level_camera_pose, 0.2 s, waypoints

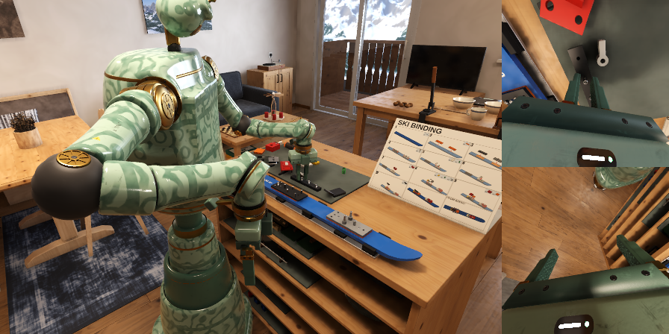R -16 478 515, 1 100 0, 11 0 99, 110. L 192 617 1147, 0 100 0, 99 0 14, 20. Base. Camera 653, -2 44 90, 100 4 0
R496619379501600500511500599110 L548654537500600500599500514020 B500500500

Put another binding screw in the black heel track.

R496619379500600500512500599110 L548654537500600500599500514000
